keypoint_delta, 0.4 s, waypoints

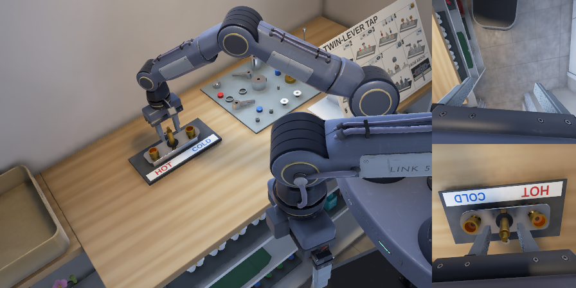R -273 891 947, 0 100 0, -81 0 -59, 46. L 47 592 340, 0 100 0, 35 0 -94, 110. Base. Camera 974, -10 71 70, 99 14 0

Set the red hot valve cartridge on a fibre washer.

R545442524489501485513501514 L500500500500500500500500500 B500500500
